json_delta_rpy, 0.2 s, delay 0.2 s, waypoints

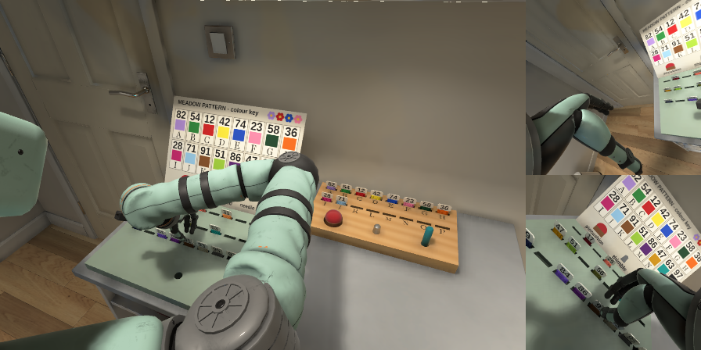R 514 -129 65, 0 0 -100, 83 -56 0, 14, tips 13 26 104, 20 52 105, 5 53 105. L 446 124 344, 0 0 -100, -98 -19 0, 81, tips 13 10 103, 18 -89 104, 3 -90 105. Base. Camera -72 -242 639, 80 -12 -59, -18 -98 -5

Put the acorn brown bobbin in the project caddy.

{"right": {"position": {"x": -0.7, "y": 1.0, "z": -10.9}, "rotation": {"roll": 0.0, "pitch": -0.1, "yaw": 0.0}, "grip": 0.14, "thumb": {"thumb_x": 0.0, "thumb_y": 1.0, "thumb_z": 1.0}, "index": {"index_x": 0.0, "index_y": -2.0, "index_z": 0.0}, "middle": {"middle_x": 0.0, "middle_y": -3.0, "middle_z": 0.0}}, "left": {"position": {"x": 0.2, "y": -0.8, "z": 0.0}}}
